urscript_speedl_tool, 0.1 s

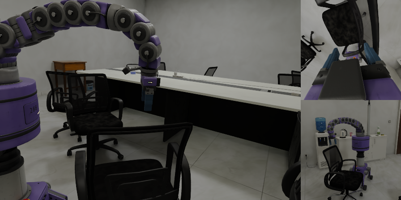R -5 218 768, -3 98 17, 17 17 -97, 80. Base. Camera 1182, 1 26 97, 100 -5 0

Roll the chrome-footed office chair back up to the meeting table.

speedl(in_tool([-0.001, 0.007, 0.001, 0.00, 0.00, 0.00]), a=5)
rq_move(38)
set_base([-0.052, -0.257, 0.17])
